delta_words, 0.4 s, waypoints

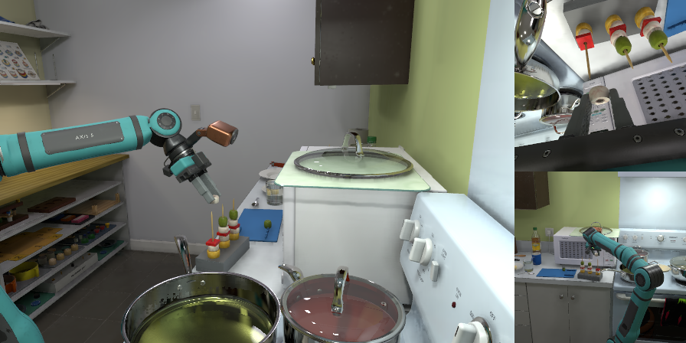R -122 286 934, 58 79 -21, 35 -1 94, 28. Base. Camera 491, 0 23 97, 100 2 0

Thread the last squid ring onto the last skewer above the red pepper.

R left 4 down 1 near 12 tipaway 0 close 1 B500500500
